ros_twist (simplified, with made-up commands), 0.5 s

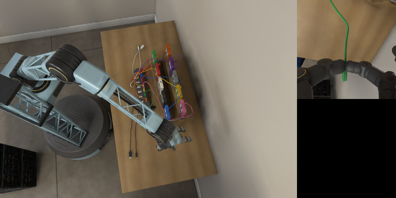R 33 -854 247, 4 -21 -98, 77 -62 17, 0, tips 0 -13 158, 30 97 175, 0 7 160, -30 97 175. Base. Camera -185 -818 1420, 32 14 -94, 39 -92 0

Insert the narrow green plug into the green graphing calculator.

twist: {linear: {x: 0.107, y: 0.119, z: 0.189}, angular: {x: 0.03, y: 0.07, z: 0.83}}
gripper: {position: 0.000}
thumb: {thumb_x: 0.000, thumb_y: 0.000, thumb_z: 0.000}
index: {index_x: 0.000, index_y: -0.004, index_z: 0.002}
middle: {middle_x: 0.000, middle_y: -0.002, middle_z: -0.001}
ring: {ring_x: 0.000, ring_y: 0.000, ring_z: 0.000}
cmd_vel: {linear: {x: 0.000, y: 0.000}, angular: {z: 0.000}}
